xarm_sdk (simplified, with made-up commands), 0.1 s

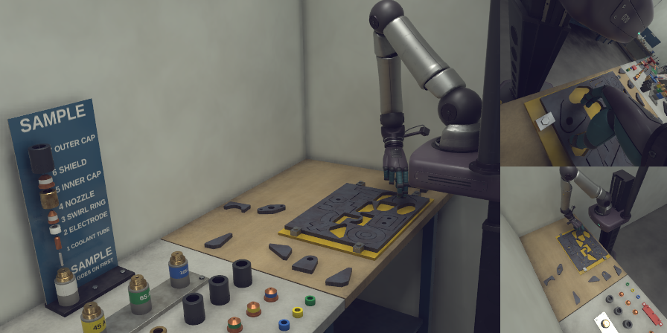R 254 -77 53, 0 1 -100, -50 87 1, 67, tips 15 5 125, 24 87 126, 7 87 126, -10 42 60, -21 39 54. Base. Camera -361 1495 723, 58 -75 -33, -80 -59 -6
arm.set_servo_cartesian([253.7, -77.2, 52.6, 179.4, 0.1, -150.0])
arm.set_gripper_position(594)
arm.move_thumb(14.8, 5.0, 124.6)
arm.move_index(23.8, 86.9, 125.7)
arm.move_middle(6.8, 87.3, 125.6)
arm.move_ring(-10.1, 42.5, 59.6)
arm.move_little(-21.3, 39.0, 53.7)
base.move(0.0, 0.0, 0.0)

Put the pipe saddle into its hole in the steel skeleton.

arm.set_servo_cartesian([307.4, -43.4, 60.2, 179.4, 0.0, -153.5])
arm.set_gripper_position(592)
arm.move_thumb(14.9, 5.9, 124.6)
arm.move_index(23.8, 86.8, 125.6)
arm.move_middle(6.7, 88.2, 125.6)
arm.move_ring(-10.1, 39.5, 63.6)
arm.move_little(-20.9, 39.3, 56.0)
base.move(0.1, -0.1, 0.0)
